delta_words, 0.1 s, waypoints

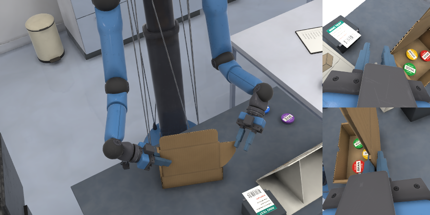R -110 1243 989, 81 57 13, 18 -3 -98, 8. L 176 1220 1019, -45 53 -72, -83 5 56, 28. Base. Camera 1412, -7 69 72, 99 11 0

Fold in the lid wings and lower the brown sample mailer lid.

R right 3 down 1 away 1 tipaway 0 close 8 L left 22 down 1 away 25 tipaway 1 ccw 4 open 1 B500501500
